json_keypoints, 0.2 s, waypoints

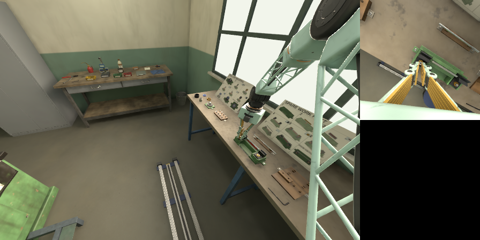R 816 164 78, 0 0 -100, -31 -95 0, 7. Base. Camera 55 252 728, 68 38 -63, 49 -87 0
{"arm": {"points": [815.9, 164.3, 197.7, 820.1, 176.8, 77.6, 811.6, 150.7, 77.7]}, "base": [0.0, 0.0, 0.000]}

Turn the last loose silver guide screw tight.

{"arm": {"points": [818.9, 167.0, 197.7, 824.7, 175.5, 77.7, 812.0, 159.4, 77.7]}, "base": [0.1, -0.1, 0.000]}
